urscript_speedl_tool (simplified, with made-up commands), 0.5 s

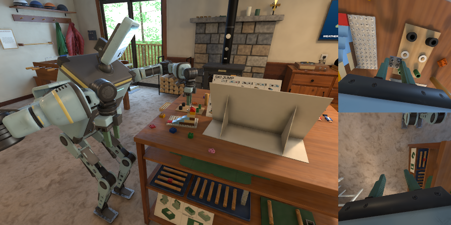R -226 390 568, 0 100 1, 24 -1 97, 50. L 138 452 1112, -1 100 1, 38 -1 92, 31. Base. Camera 540, 0 43 90, 100 0 0

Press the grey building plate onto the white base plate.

right: speedl(in_tool([0.000, 0.000, 0.000, 0.00, 0.00, 0.00]), a=5)
right: rq_move(138)
left: speedl(in_tool([-0.103, -0.140, 0.060, 0.00, 0.00, -0.26]), a=5)
left: rq_move(255)
set_base([0.000, 0.000, 0.000])
